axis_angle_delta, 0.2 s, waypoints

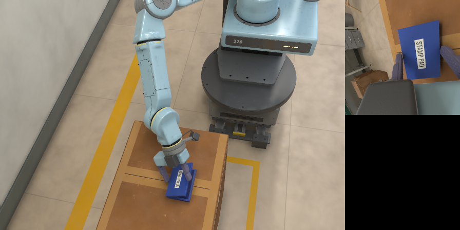R 696 -130 532, 48 44 -76, 0 -86 -50, 72. Camera 1130 11 1497, -54 -20 -82, -23 97 -8

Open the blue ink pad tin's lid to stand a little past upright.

position: 0.2 -0.1 0.1; rotation: -0.02 0.85 0.52 8.6
